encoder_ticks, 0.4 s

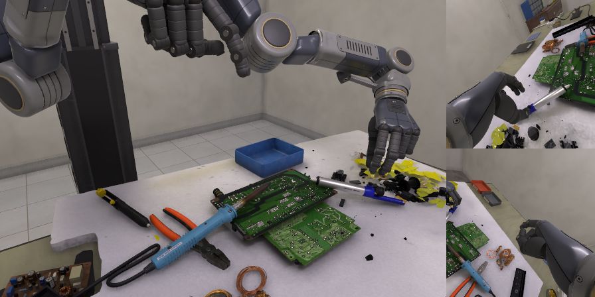R joints -58 23 25 115 -10 -93 5, 418 46 311, 5 14 -99, 92 39 10, 0, tips 33 78 95, 29 110 121, 5 40 64, -10 38 59, -22 37 55. L joints 33 40 53 46 12 -102 -109, 426 436 87, 6 -28 -96, -74 64 -23, 38, tips 15 -20 124, 24 -73 125, 7 -73 125, -10 -40 66, -22 -39 60. Torso joints 657. Camera 749 -110 372, -79 47 -40, 52 85 -3
1384,2315,2338,3359,1929,995,2105,0,33,78,95,29,110,121,5,40,64,-10,38,59,-22,37,55,2423,2503,2646,2566,2183,886,811,38,15,-20,124,24,-73,125,7,-73,125,-10,-40,66,-22,-39,60,657

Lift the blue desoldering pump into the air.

1384,2315,2338,3359,1929,995,2106,0,33,78,95,28,110,121,5,41,64,-10,37,60,-21,37,55,2447,2503,2634,2499,2171,939,793,38,15,-20,124,24,-73,125,6,-73,125,-10,-41,66,-21,-39,60,657
